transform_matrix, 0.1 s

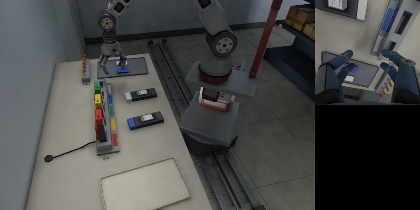R 531 -471 126, -3 -4 -100, 82 -57 0, 67, tips 19 -42 146, 18 42 147, -18 41 146, -18 -41 146. Base. Camera 1335 142 744, -68 -31 -66, -42 91 0
matrix: 0.568 0.822 -0.030 0.531 0.821 -0.569 -0.044 -0.471 -0.053 0.001 -0.999 0.126; gripper: 0.067; thumb: 0.019 -0.042 0.146; index: 0.018 0.042 0.147; middle: -0.018 0.041 0.146; ring: -0.018 -0.041 0.146
base: 0.000 0.000 0.000

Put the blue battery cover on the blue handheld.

matrix: 0.206 0.978 -0.010 0.492 0.978 -0.207 -0.037 -0.483 -0.039 -0.003 -0.999 0.110
